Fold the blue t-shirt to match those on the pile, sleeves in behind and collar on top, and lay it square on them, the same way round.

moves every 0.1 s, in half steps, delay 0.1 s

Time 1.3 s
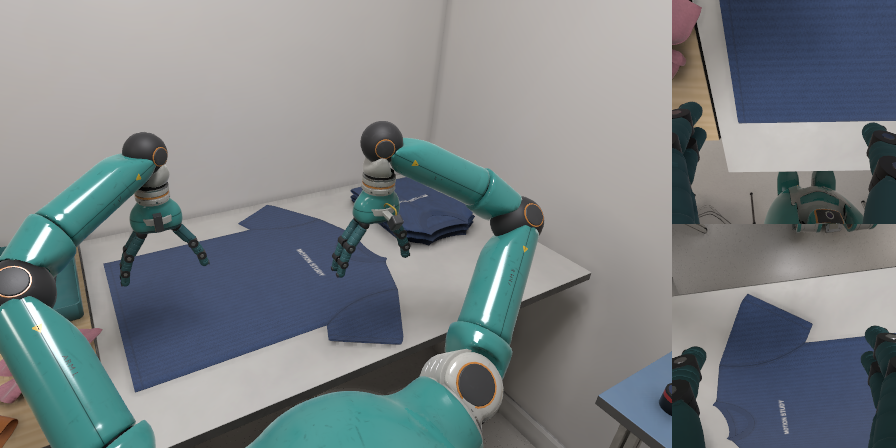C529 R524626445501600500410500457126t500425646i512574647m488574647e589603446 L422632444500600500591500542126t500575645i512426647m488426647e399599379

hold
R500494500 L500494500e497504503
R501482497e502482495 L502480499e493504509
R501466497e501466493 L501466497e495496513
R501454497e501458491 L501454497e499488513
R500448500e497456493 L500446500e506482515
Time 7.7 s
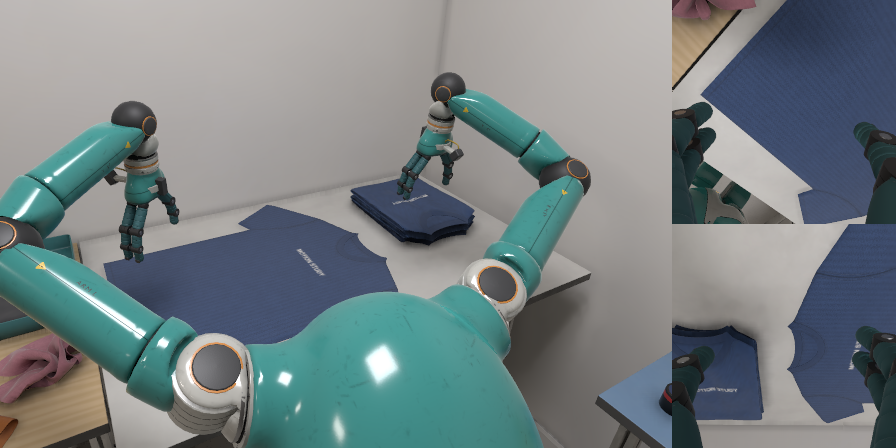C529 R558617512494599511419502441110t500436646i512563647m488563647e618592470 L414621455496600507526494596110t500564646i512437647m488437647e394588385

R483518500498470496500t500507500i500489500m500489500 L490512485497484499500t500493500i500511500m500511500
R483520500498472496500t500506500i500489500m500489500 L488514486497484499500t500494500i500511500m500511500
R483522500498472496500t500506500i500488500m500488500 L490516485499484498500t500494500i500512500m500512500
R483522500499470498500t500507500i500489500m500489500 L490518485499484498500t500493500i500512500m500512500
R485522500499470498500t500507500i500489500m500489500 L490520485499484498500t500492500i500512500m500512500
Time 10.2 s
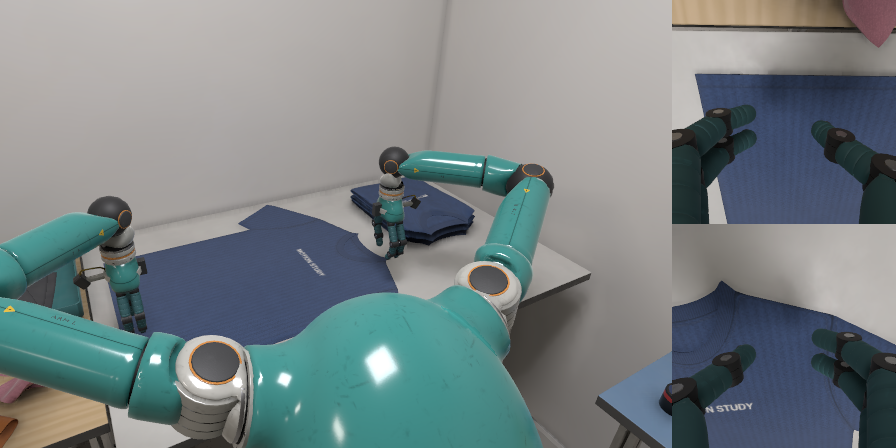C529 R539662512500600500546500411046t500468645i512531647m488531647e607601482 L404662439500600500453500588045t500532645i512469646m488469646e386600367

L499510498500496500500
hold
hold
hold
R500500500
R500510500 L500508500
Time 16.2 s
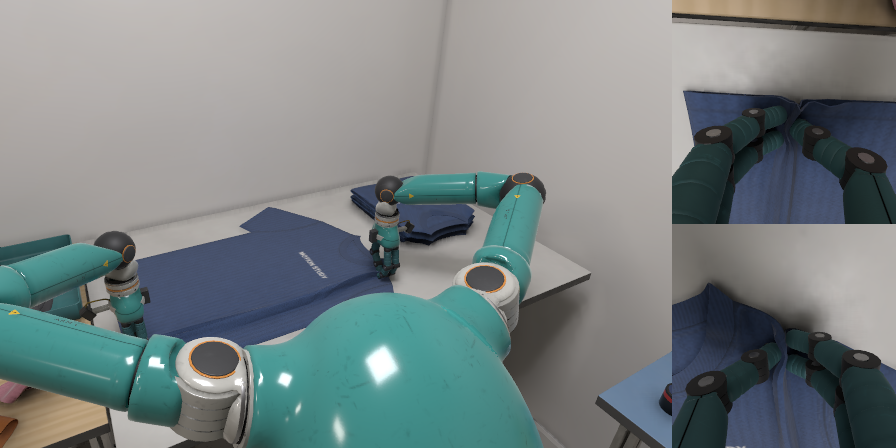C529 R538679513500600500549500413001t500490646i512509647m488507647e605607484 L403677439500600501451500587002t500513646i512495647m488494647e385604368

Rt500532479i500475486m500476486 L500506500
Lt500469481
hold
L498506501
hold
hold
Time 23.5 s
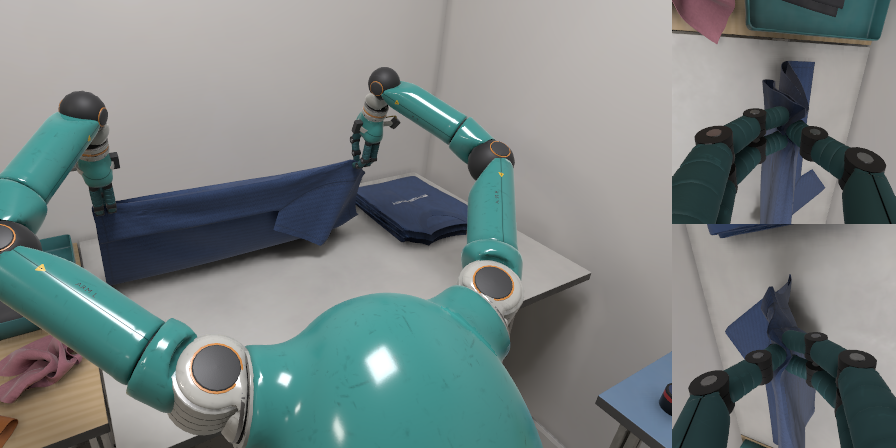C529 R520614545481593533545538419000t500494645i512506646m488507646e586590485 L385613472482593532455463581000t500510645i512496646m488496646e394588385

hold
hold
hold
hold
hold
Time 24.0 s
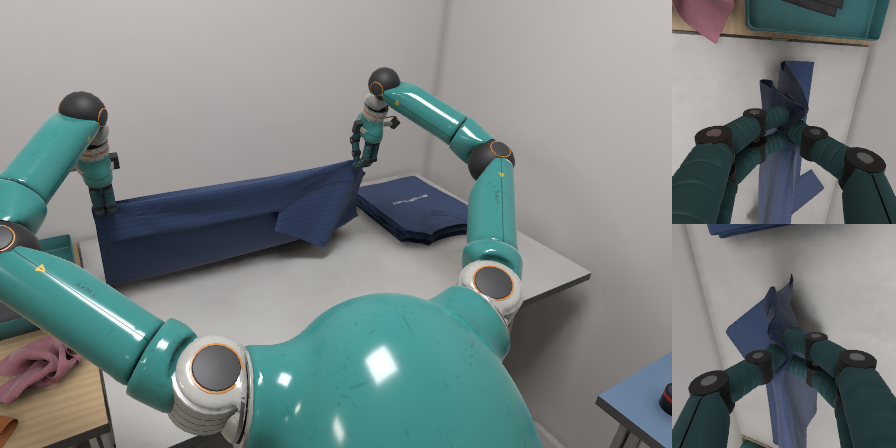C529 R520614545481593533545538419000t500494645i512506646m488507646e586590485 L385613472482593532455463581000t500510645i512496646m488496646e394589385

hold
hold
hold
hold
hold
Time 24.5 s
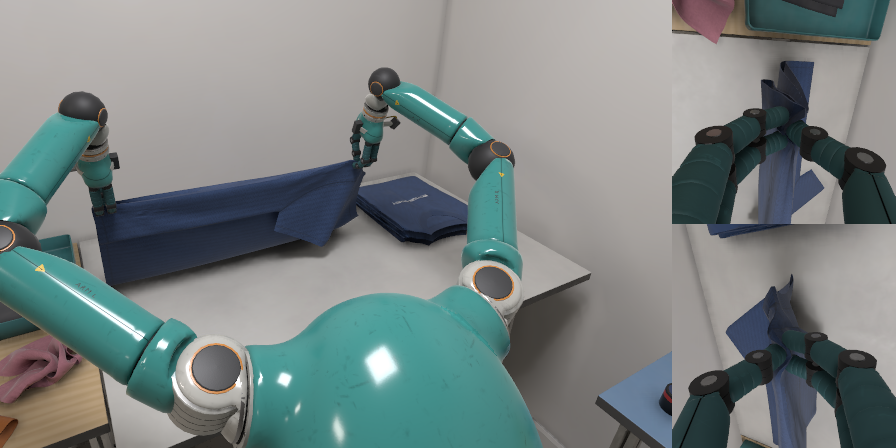C529 R520614545481593533545538419000t500494645i512506646m488507646e586590485 L385613472482593532455463581000t500510645i512496646m488496646e394589385

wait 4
R507512486e517494495 L507512486
R515524474499500498500e532500494 L515524472497500499500
R518526469497500497500 L517526467497500497500
R518526469 L518526469497500497500
R518526469496500500500 L518526469497500497500
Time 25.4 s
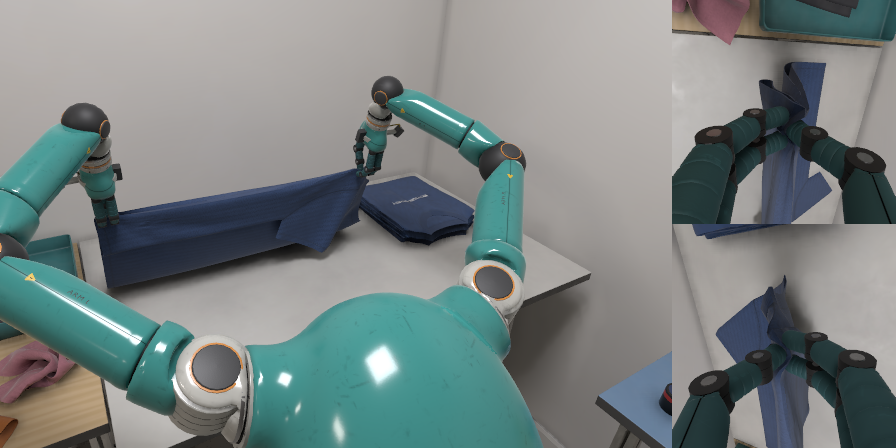C529 R524620539483593532545536419000t500494645i512506646m488507646e593591484 L388619466483594531454465582000t500510645i512496646m488496646e391590379

R518526469495500498500 L520526468495500498500
R516526470 L518526469495500498500
R517528472495500498500 L516528470495500498500
R518528471495500498500 L516528470497500497500
R517530472495500498500 L518528469497500497500
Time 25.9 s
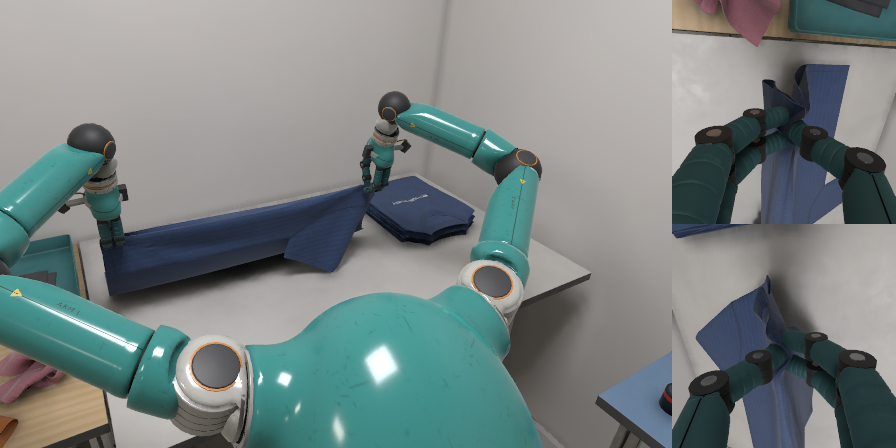C529 R528628531484595528546532417000t500494645i512506646m488507646e601593482 L393627458484595527454469583000t500510645i512496646m488496646e389593372

R517530472495500498500 L516530470495500498500
R515530474495500498500 L515530472494500496500
R515532474497500497500 L515530474
R515532474497500497500 L515532472497500497500
R515532474495500498500 L515532472495500498500
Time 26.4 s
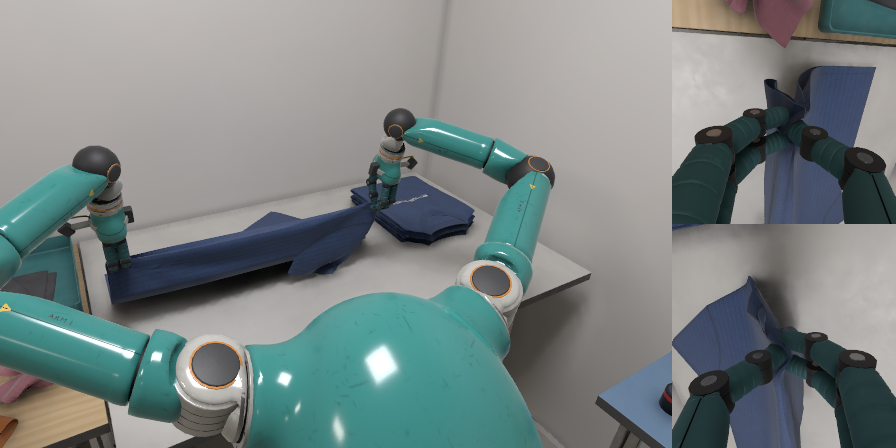C529 R533636523487596524547528416000t500494645i512506646m488507646e607596480 L397635450487596523453473584000t500510645i512496646m488496646e388596366

R514532475495500498500 L513532473495500498500
R514534475495500498500 L514532475495500498500
R515534474495500498500 L515532474497500497500
R515532474495500498500 L515532474497500497500
R515532474495500498500 L515532472495500498500
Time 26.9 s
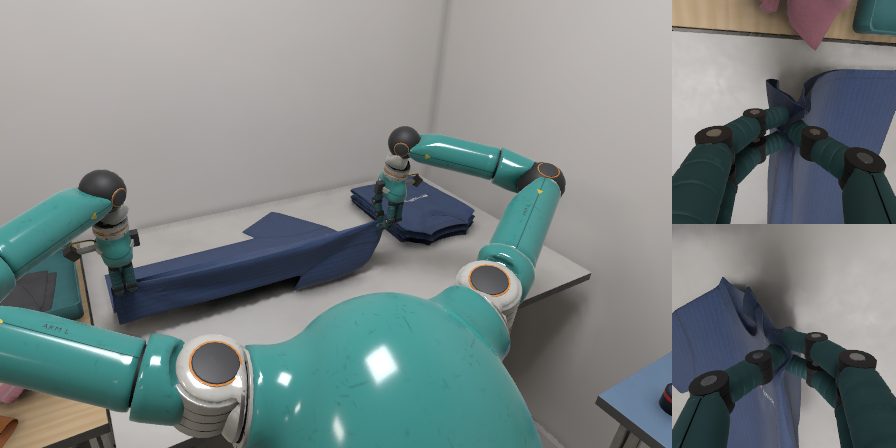C529 R537646516488597520547523415000t500494645i512506646m488507646e612599477 L401644442489597519453478585000t500510645i512496646m488496646e387598360

R515532474495500498500 L515532472494500496500
R515530472497500497500 L515530472
R517530472497500497500 L516528470497500497500
R517528472495500498500 L516528470495500498500
R517528472495500498500 L517528472495500498500
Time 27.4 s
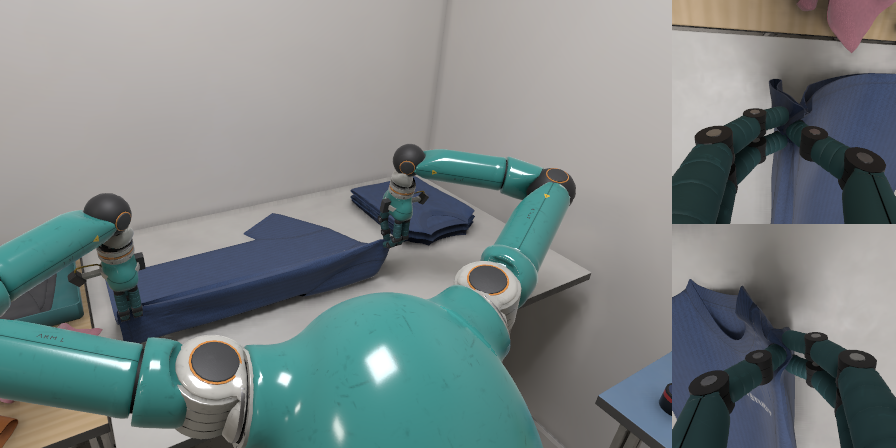C529 R541653509491598517548519414000t500494645i512506646m488507646e616600475 L405652435491598516452482586000t500510645i512496646m488496646e387600356

R517528472495500498500 L518528469495500498500
R516528470495500498500 L518528469495500498500
R518528469497500497500 L516526470497500497500
R518528471497500497500 L516528470497500497500i500523486
R517528472495500498500 L516528470495500498500
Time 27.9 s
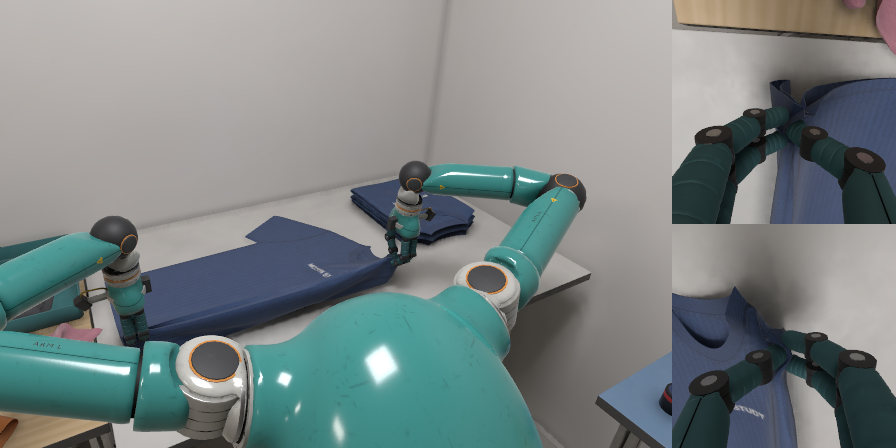C529 R546662499493599512548514413000t500494645i512506646m488507646e621602472 L410661426493599511452487587000t500510645i512496646m488496646e387602350

R515530472495500498500 L517530472495500498500
R515532474495500498500 L517530472496498495500
R515532474497500497500 L515530472497500497500
R517532472497500497500 L515530472495500498500
R517530472495500498500 L517530472495500498500
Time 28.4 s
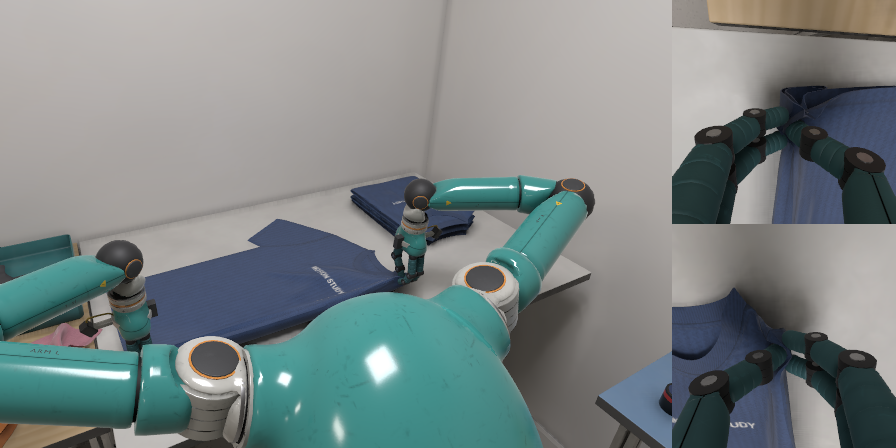C529 R550671491495600508548510413000t500494645i512506646m488507646e624604469 L415669418496600507451492587000t500510645i512496646m488496646e387603346

R517528472495500498500 L518528469497500497500
R518526469497500497500 L518526469497500497500
R518524471 L517522472
R510514483497500499500 L510514481497500499500
hold
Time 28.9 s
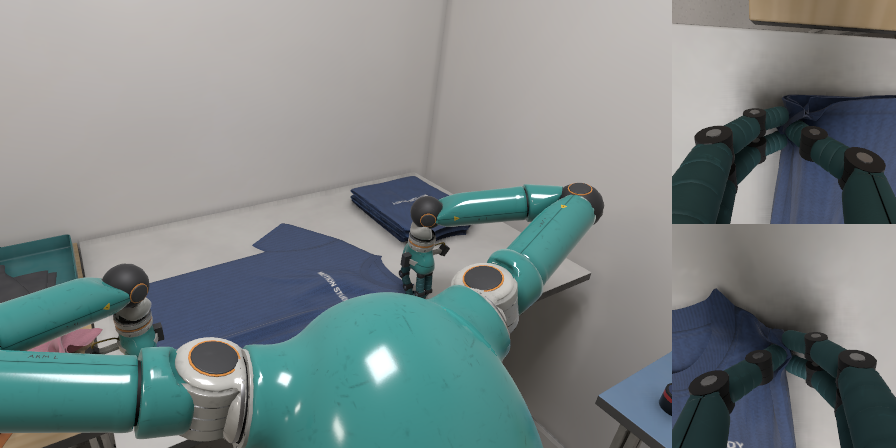C529 R554677484497600506548506413000t500494645i512506646m488507646e627605467 L419676411497600505451495587000t500510645i512496646m488496646e388604343

hold
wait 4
Rt500528481i500477487m500477487 Lt500471482i500523487
Rt500517489i500487493m500487493 Lt500482489i500512492m500512492
Rt500493498i500508499m500508499 Lt500504498i500490499m500490499
Rt500476501i500523500m500522500 Lt500520501i500476501m500476501
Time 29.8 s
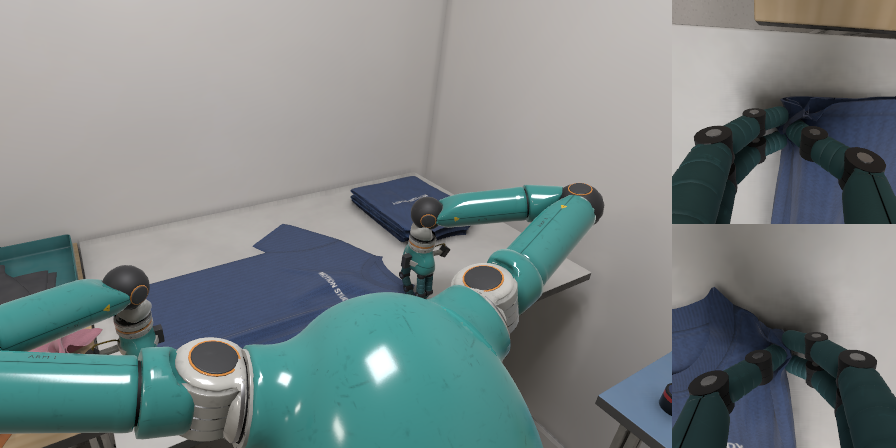C529 R554677484497600505548506413000t500494644i512507646m488507646e627605467 L419676411498600504451495587000t500510644i512495646m488495646e388604343

Rt500473502i500526501m500525501 Lt500524502i500473501m500473501
Rt500478502i500520501m500520501 Lt500521502m500478501
Rt500491500i500509500m500509500 Lt500508500i500491500m500490500
Rt500498500i500502500m500502500 Lm500498500
Lt500499500
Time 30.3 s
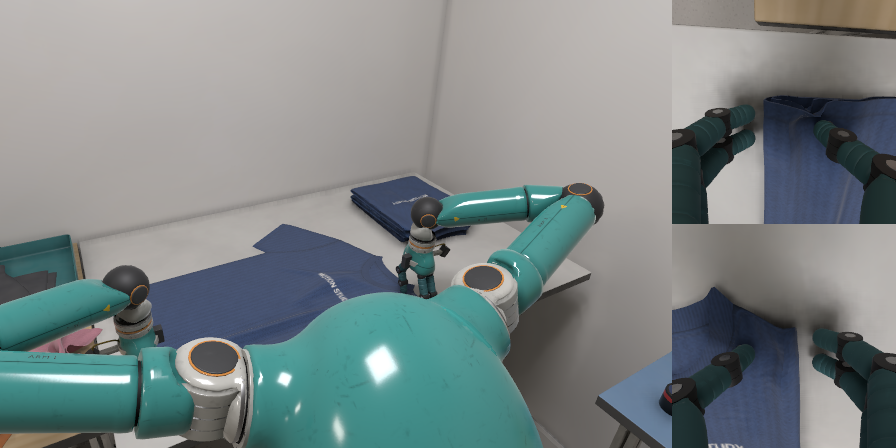C529 R554677484497600505548505413047t500467645i512531647m488531646e627605467 L419676411497600504451495587047t500533645i512468647m488469647e388604343

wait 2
L500498500
R500498500
R500496500 L500496500
R500494500 L500494500
R500492500 L500492500
R500488500 L500488500
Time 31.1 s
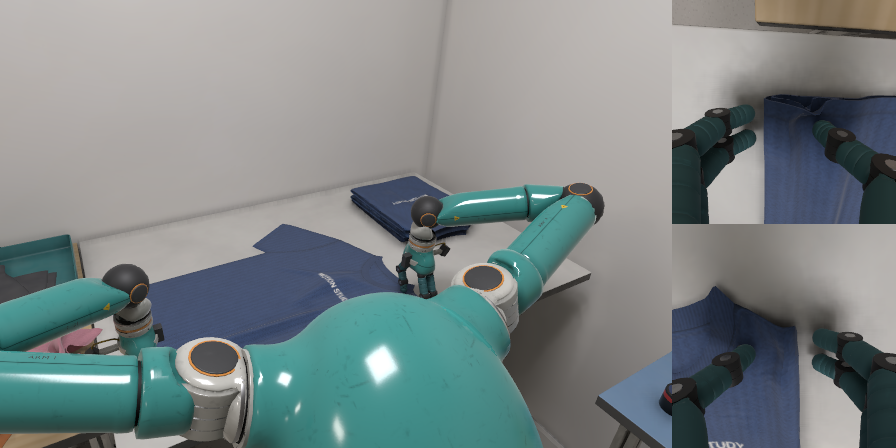C529 R554676484497600505548506413047t500467645i512531647m488531646e627604466 L419675411498600504451495587047t500533646i512468647m488469647e388604342

R502484499 L500484500
R502480499 L500480500
R500476500 L499476503
R499470503 L497470503
R496462506 L496464506
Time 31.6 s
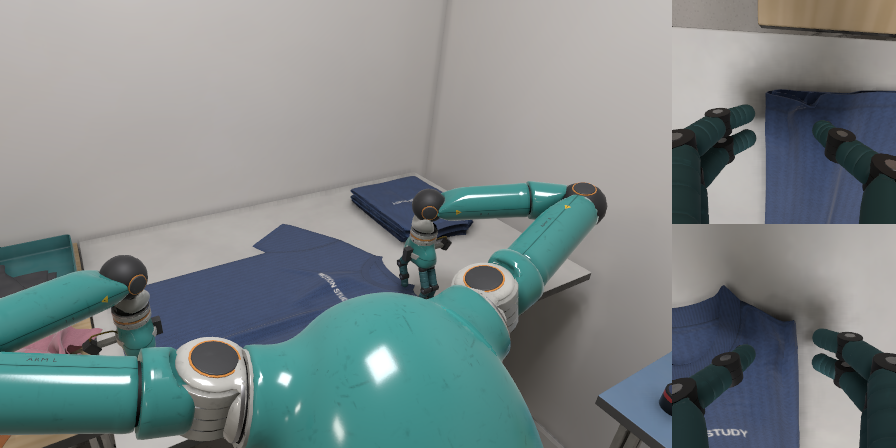C529 R554671484497600505548506413047t500467645i512531647m488531646e628603465 L419669411498600504451495587047t500533646i512468647m488469647e389603341

R493456509 L495458509
R490452517 L490452519
R486448525 L485448528
R478448537 L479450539
R472452548 L472452548
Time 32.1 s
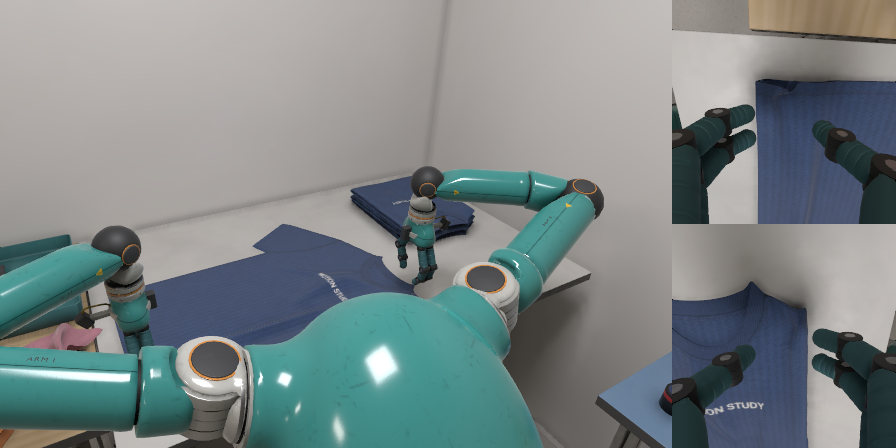C529 R551658489497600505549506413047t500467645i512531647m488531646e624602469 L416656416498600504451495587047t500533646i512468647m488469647e388601346

R467458557 L468458558
R463462563e453490534 L462464565501500502500e495486556
R461472570 L460474570
R462480567 L461480568
R476492542 L476492542
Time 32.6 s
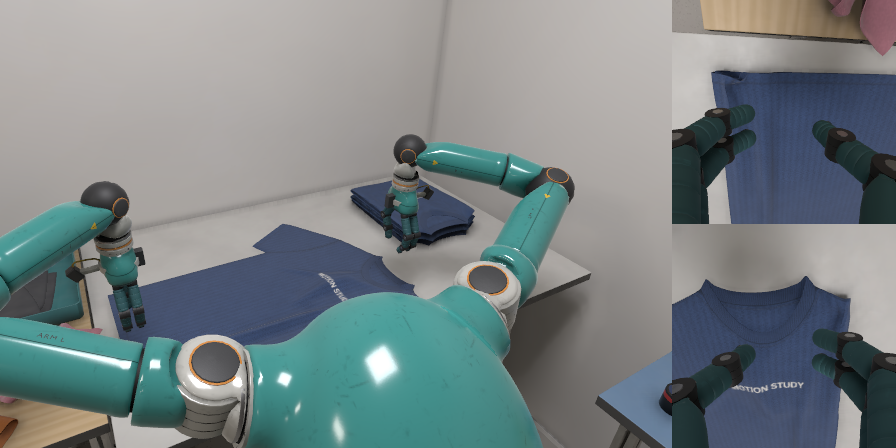C529 R543648504497600504549505413047t500467645i512531647m488531646e614600477 L407646431497600504451495587047t500533646i512468647m488469647e387599359

R493498514 L493498514
hold
hold
hold
hold
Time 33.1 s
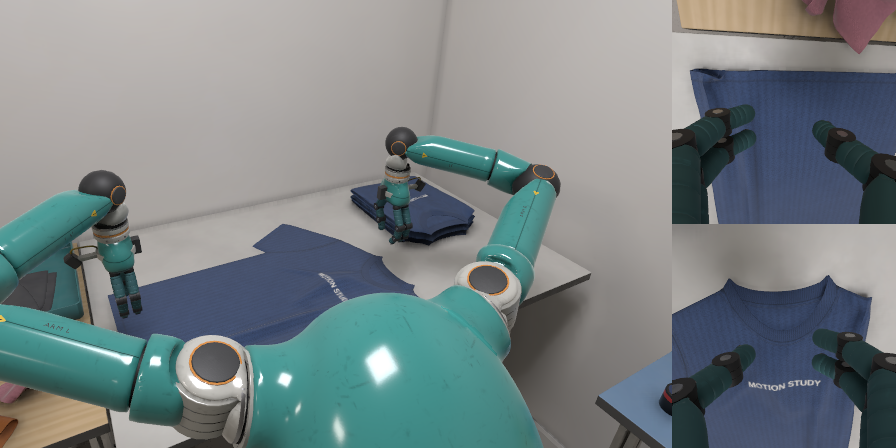C529 R540647510497600505549506413047t500467645i512531647m488531646e610600480 L404645436497600504451495587047t500533646i512468647m488469647e387599363

R485502528 L485502526499500498500
R469502556497500499500 L467504552497500499500
R464508564495500498500 L462510561497500499500
R467510561 L465512557497500499500
R470512553499500498500 L468512550497500499500
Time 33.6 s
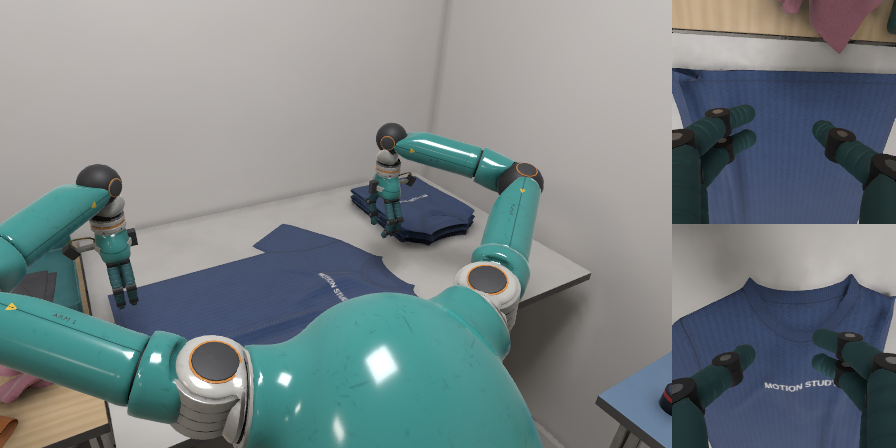C529 R534648521498600502549503413047t500467645i512531647m488531646e598602486 L398647447499600502451497587047t500533646i512468647m488469647e387599374

R471514551497500499500e446502520 L471514546497500499500e508500546
R472518548497500499500 L472518544497500499500
R475520545499500498500 L473522541
R478532541 L476534536
R478544537 L477542533
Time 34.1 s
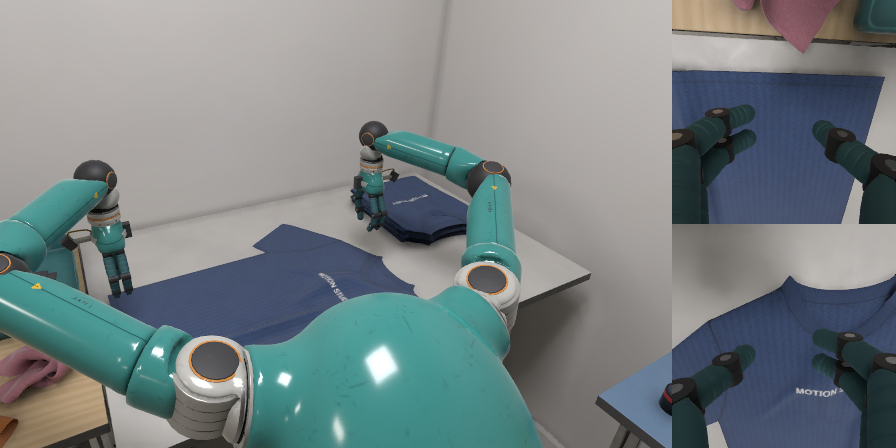C529 R527652533500600500549500413047t500467645i512531647m488531646e587603490 L391651458500600499451501587047t500533646i512468647m488469647e389601385

R479554534 L480554530
R482554529 L483556526
R490536517 L491536515
R498512505 L498512505
hold
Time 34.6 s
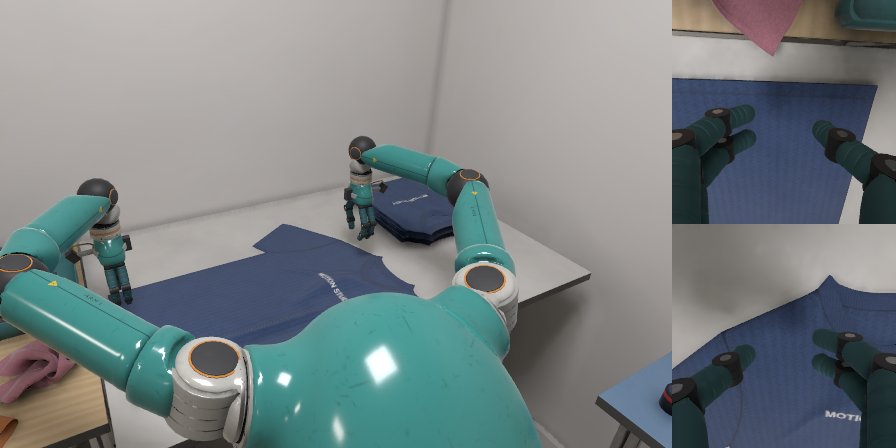C529 R522664542500600500549500413047t500467645i512531647m488531646e578609493 L386663466500600499451501587047t500533646i512468647m488469647e390606392

hold
hold
hold
R500498500
R498498501
hold
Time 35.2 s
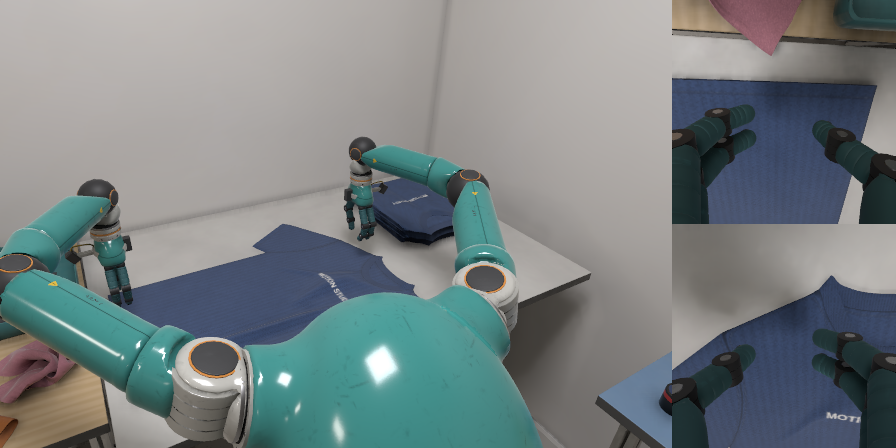C529 R523664542500600500549501413047t500467645i512531647m488531646e579609493 L386663466500600500451500587047t500533646i512468647m488469647e390606391

hold
hold
R500516500 L501516497
R500534500 L501534497
R501542502 L499542498
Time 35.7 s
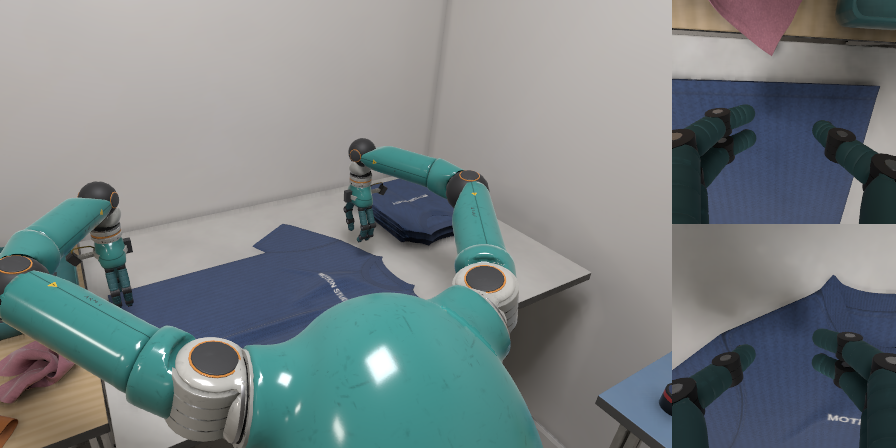C529 R522668542500600500549500413047t500467645i512531647m488531646e579611493 L386667465500600500451500587047t500533646i512468647m488469647e389607391

R501540502 L499540498
R500540500 L501540497
R500538500 L501536497
R501522502 L499522498
L500508500
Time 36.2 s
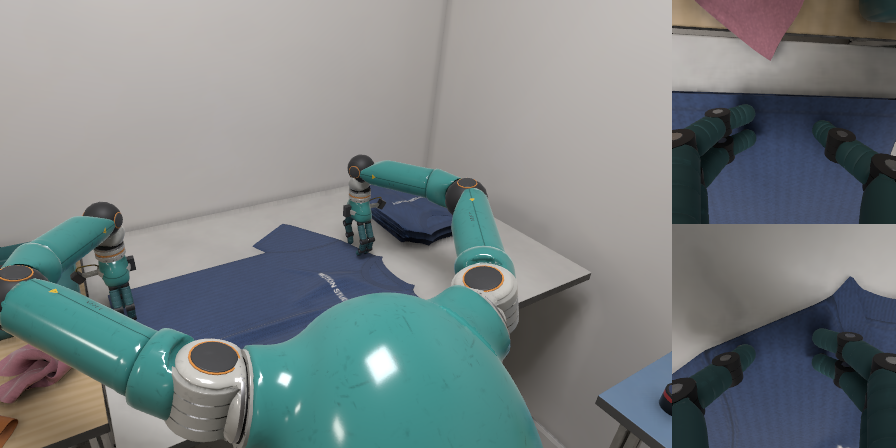C529 R522677542500600500549500413047t500467645i512531647m488531646e579615494 L386676465500600500451500587047t500533646i512468647m488469647e389611391

hold
L500500500
R500502500
R500504500 L500502500
R500506500 L500504500
R500506500 L500506500
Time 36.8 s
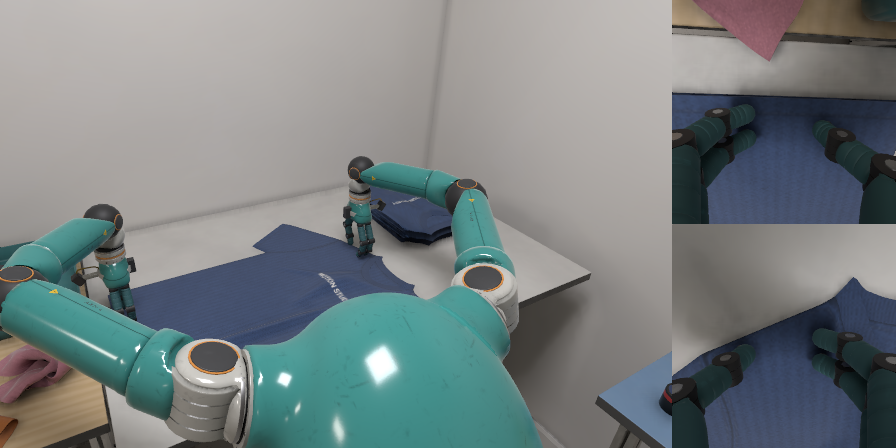C529 R522678542500600500549501413047t500467645i512531647m488531646e579615494 L386677465500600500451500587047t500533646i512468647m488469647e389611391

R500506500 L500508500
R500506500 L500508500
R500506500 L500508500i500501500
R500508500
hold
Rm500501501
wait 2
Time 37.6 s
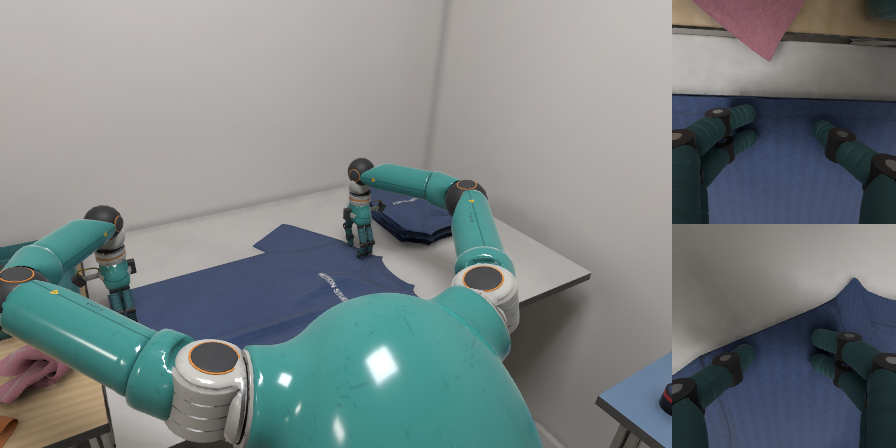C529 R522679542500600500549500413046t500467645i512530646m488530646e579616494 L386677465500600500451500587046t500533646i512469646m488469646e389611391

Rt500505500i500496500m500496500 Lt500495500i500505500m500505500
hold
Rt500505500i500496500m500495500 Lt500495500
R499508503t500505500i500496500 Lt500495500i500505500m500505500
Rt500505500i500496500m500496500 Lt500495500
Rt500505500i500496500m500496500 Lt500495500i500504500m500504500
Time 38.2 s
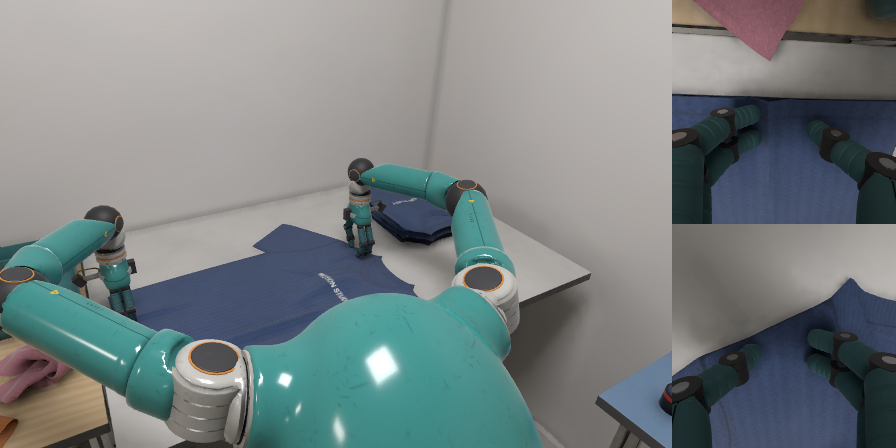C529 R522679542500600500549500413036t500474645i512527646m488527646e579616494 L386677465500600500451500587036t500527646i512473646m488474646e389611391

Rt500505500i500496500 Lt500495500i500504500m500504500
Rt500505500i500496501m500496501 Lt500495500i500504500m500504500
Rt500505500 Lt500495500i500504500m500504500
Rt500505500i500496501m500496501 Lt500495500i500504501m500504501
Rt500505500i500495500m500495500 L498508501t500495500i500504501m500504501
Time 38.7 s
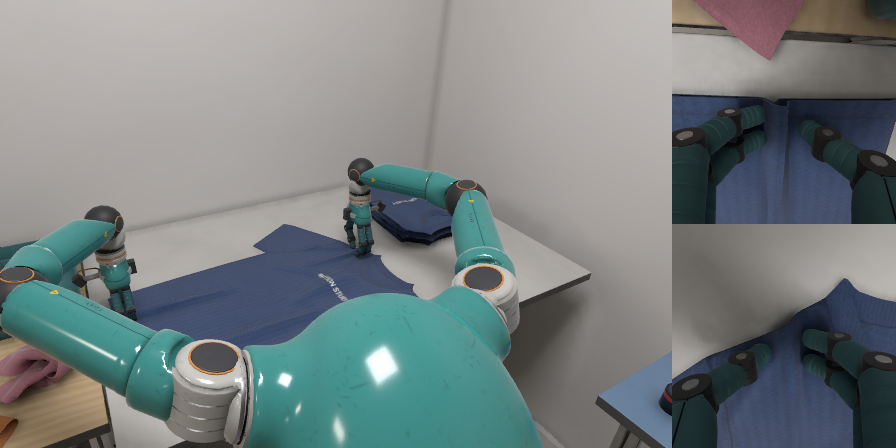C529 R522679542500600500549500413025t500481645i512523647m488523647e579616494 L386677465500600500451500587024t500520646i512478646m488479646e389611391

Rt500505500i500495500m500495500 Lt500495500i500504500m500505500
R499506503t500505500i500495500m500495500 L498510501t500495500i500505500m500506500
Rt500505500i500495500m500495500 Lt500495500i500505500m500506500
R501508502t500505500i500495500m500495500 L498508501t500495500i500505500m500505500
Rt500505500i500495500m500495500 Lt500495500i500505500m500505500
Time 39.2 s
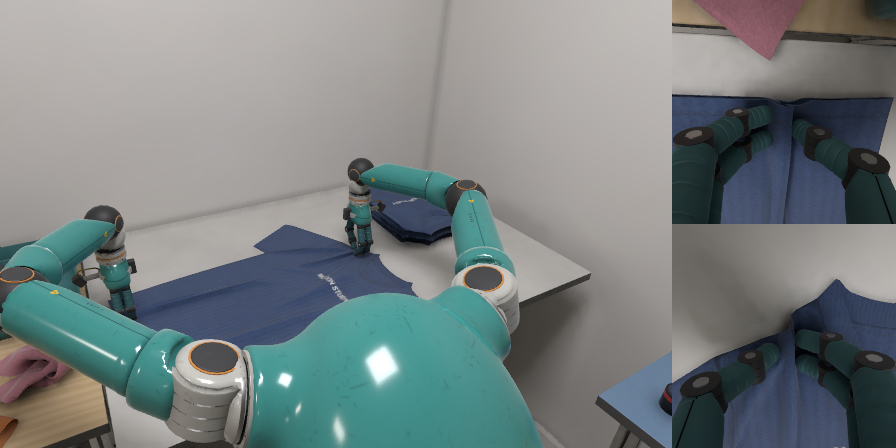C529 R522679542500600500549500413010t500489646i512516646m488516646e579616494 L386677465500600500451500587011t500513646i512485646m488485647e389611391

Rt500505500i500495500m500495500 Lt500494500i500505500m500506500
Rt500506499m500495500 Lt500494500i500505500
Rt500506499i500495500m500495500 Lt500494500i500505500m500506500
Rt500506499m500495500 L497508499t500499499i500505500m500506499
Rt500501499i500495500m500499500 Li500506500m500507499
Rt500503498i500498499m500498499 Li500507499m500507499
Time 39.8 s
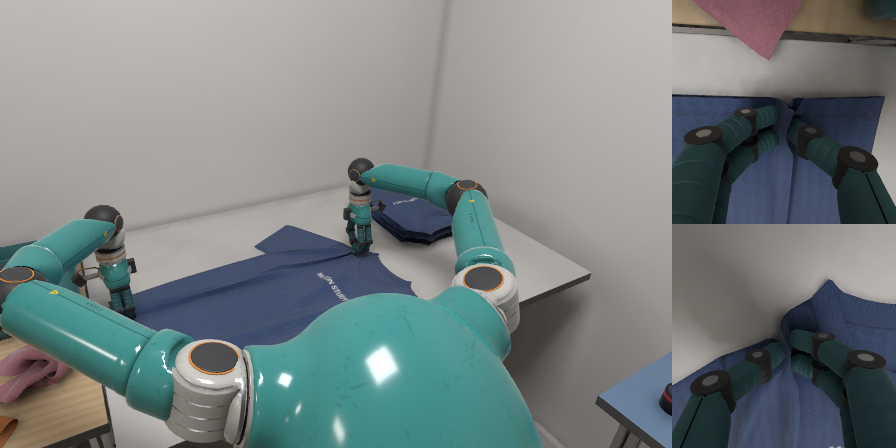C529 R522678542499600500549501413003t500492647i512512647m488512647e579616494 L386677465500600500451500587002t500509647i512489647m488490647e388611391

R499508503t500515493i500489496m500489496 Li500507499m500502499
Rt500526485i500481491m500480491 L498508501t500492497i500505498m500506498
Rt500533478i500475487m500474487 Lt500480490i500514493m500515493
Lt500470482i500522488m500523488
Lt500468479i500525486m500526485
R501508502
Lm500525486
L498508501
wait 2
L498510501
hold
L498508501
hold
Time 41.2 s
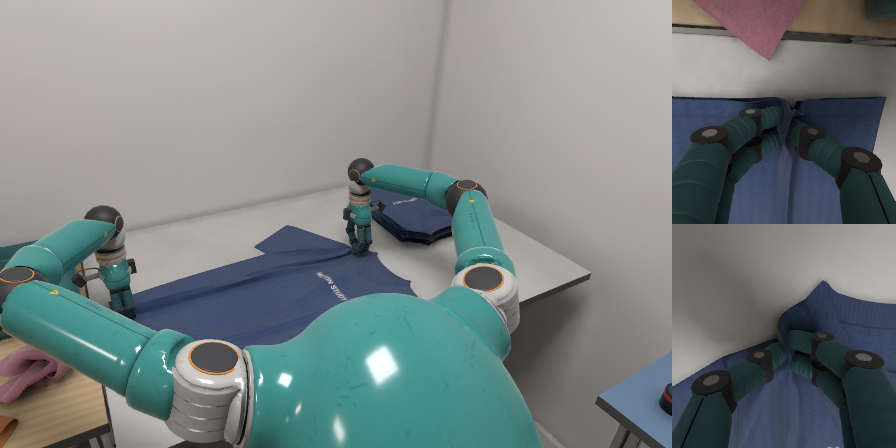C529 R522679542499600500549501413000t500494646i512510646m488512646e579616494 L386677465500600500451500587000t500509645i512493647m488493647e388611391

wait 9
R503490497 L500490496
R505470491 L504472490
R508458488 L506460489
R509456485 L507456486
R509458485503500501500 L509458485
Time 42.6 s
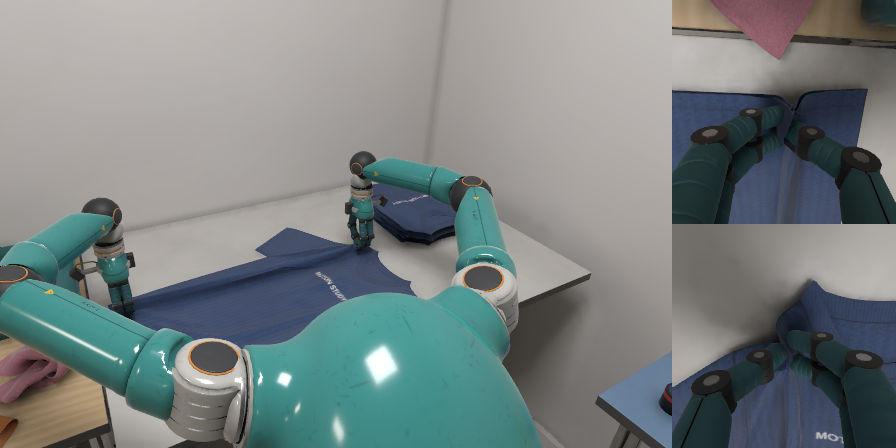C529 R524671540500600500549501413000t500494646i512510646m488512647e582612493 L388670462500600500451500587000t500508645i512493647m488493646e388608388

R508460484 L508458484
R510462483 L510460483503500501500
R510460483501500502500 L510460481
R511460480 L511460480
R513462478503500501500 L511462480501500502500
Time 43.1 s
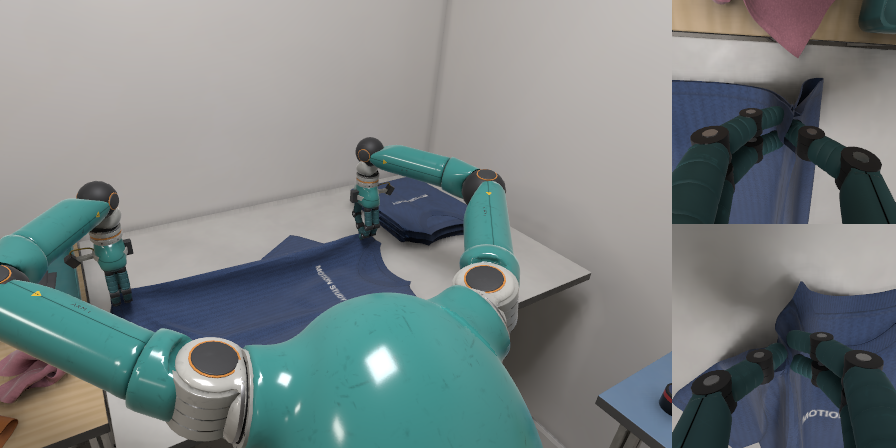C529 R527660535498600502548503413000t500494646i512510646m488512647e588607491 L390659458499600502451498587000t500508645i512493647m488493646e387604382

R513464479 L511464480503500501500
R513464479 L511464478
R513464478501500502500 L513464478503500501500
R513464478503500501500 L513464478
R514466477503500501500 L514464477501500502500
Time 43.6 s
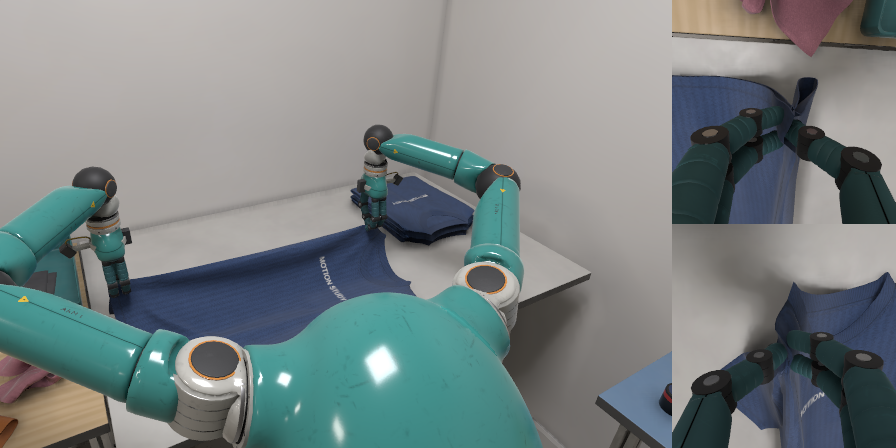C529 R530650529497600505548506413000t500494646i512510646m488512647e594603488 L394649452497600504451495587000t500508645i512493646m488493646e387601376

R514466475503500501500 L514464477503500501500
R514466475503500501500 L514466475503500501500e503482475
R515466474503500501500 L513466473503500501500e503484475
R515466472503500501500 L515466474503500501500
R515468472503500503500e524482484 L515468474503500501500
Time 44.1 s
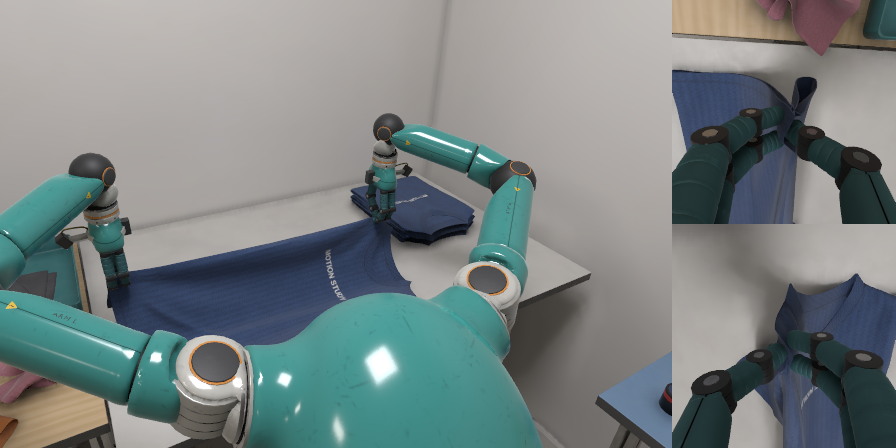C529 R534640521496600508548509413000t500494646i512510646m488512647e601600484 L398639445496600507451492587000t500508645i512493646m488494646e387598369

R517468474 L515468472503500501500
R517468472501500502500 L517470472503500501500
R517470472503500501500 L517470472503500501500
R517472472503500501500 L517470472503500501500
R516472470503500501500 L517470472501500502500
